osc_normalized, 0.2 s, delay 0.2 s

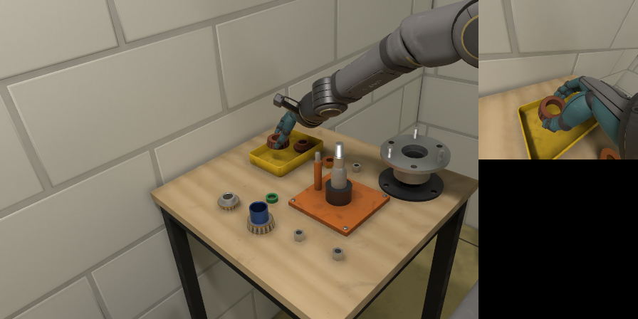R 655 -6 63, 46 35 -82, 61 -80 0, 46, tips 11 10 105, 20 68 105, 6 70 106. Base. Camera 67 562 504, 69 -52 -51, -65 -75 -12

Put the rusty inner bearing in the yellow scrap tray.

[-0.005, 0.002, -0.049, 0.000, 0.000, 0.000, 0.21, 0.000, 0.000, 0.000, 0.000, 0.000, 0.000, 0.000, 0.000, 0.000, 0.000, 0.000, 0.000]
